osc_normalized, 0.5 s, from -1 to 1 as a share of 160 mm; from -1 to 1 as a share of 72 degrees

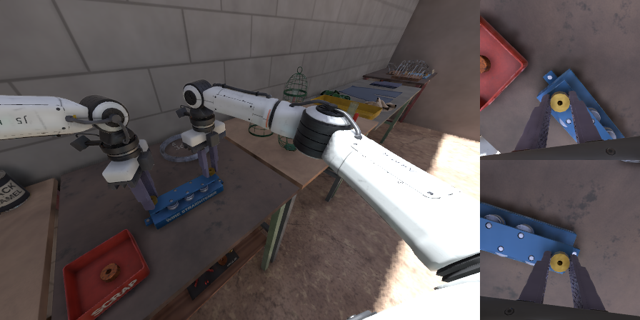R 587 -70 931, 0 0 -100, 50 -86 0, 29. L 516 118 931, 0 0 -100, 99 -17 0, 30. Base. Camera 152 -28 1307, 75 -26 -61, -33 -94 0

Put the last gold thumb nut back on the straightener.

[0.001, 0.001, -0.036, 0.000, 0.000, 0.000, 0.70, -0.004, 0.001, -0.034, 0.000, 0.000, 0.000, 0.70, 0.000, 0.000, 0.000]
